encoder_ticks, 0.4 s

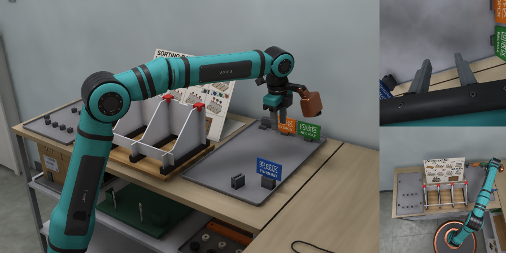R joints 41 15 79 2 81 63, 651 -499 132, 9 -3 -100, 96 -25 10, 41. Base. Camera -730 -896 827, 79 42 -44, 45 -89 -5
2513,2220,2946,2074,2965,2768,41,0,0,2048

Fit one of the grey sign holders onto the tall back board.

2434,2319,2815,2077,2959,2855,41,0,0,2048
